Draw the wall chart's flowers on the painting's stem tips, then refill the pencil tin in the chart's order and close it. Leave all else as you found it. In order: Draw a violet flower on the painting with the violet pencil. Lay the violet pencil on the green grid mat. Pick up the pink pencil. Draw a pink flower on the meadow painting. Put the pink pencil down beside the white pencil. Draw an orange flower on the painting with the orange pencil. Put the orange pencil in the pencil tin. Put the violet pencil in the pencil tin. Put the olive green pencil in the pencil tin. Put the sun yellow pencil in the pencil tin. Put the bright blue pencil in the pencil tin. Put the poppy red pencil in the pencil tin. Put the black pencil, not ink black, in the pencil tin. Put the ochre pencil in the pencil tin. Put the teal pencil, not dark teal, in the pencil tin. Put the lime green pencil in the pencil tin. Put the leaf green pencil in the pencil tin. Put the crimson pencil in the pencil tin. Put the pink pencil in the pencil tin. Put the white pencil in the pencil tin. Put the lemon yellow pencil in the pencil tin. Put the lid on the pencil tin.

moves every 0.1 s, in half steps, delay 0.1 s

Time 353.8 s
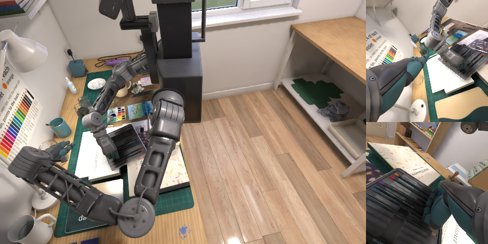C548 R405716388504600502553500415000t518537606i519555608m507545563r490543556e409660493 L379666348500600500533500406029t556396574i527357597m504346602r482355598e462644291

hold
hold
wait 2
R500498500
hold
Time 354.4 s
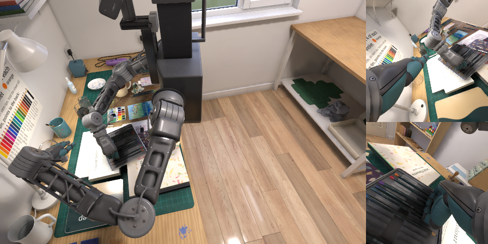C548 R405715388504600502553500415000t518537606i519555608m507545563r490543556e409660493 L379666348500600500533500406029t556396574i527357597m504346602r482355598e462645291

hold
hold
Rt500503499i500497498
Rt501500500i500499500
Rt500498500i500502500
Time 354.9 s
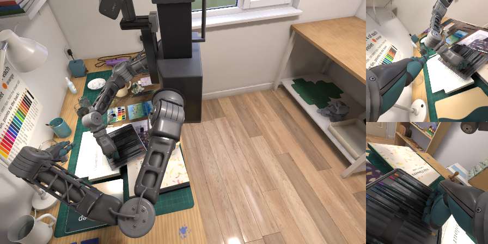C548 R405715388504600502553500415000t518537606i519555608m507545563r490543556e408660493 L379666348500600500533500406029t556396574i527357597m504346602r482355598e462645291

Rt500495501i500504500
Rt500495500i500505500
Rt500498500i499505500m500499504r500499504
Rm500499505r500499505
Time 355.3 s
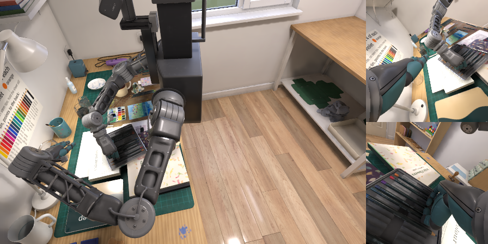C548 R405715388504600502553500415005t518532606i518560608m507545564r490542556e408660493 L379666348500600500533500406029t556396574i527357597m504346602r482355598e462645291

Rm500499505r500499505
Rm500499505r500499505
Rm500499505r500499505
hold
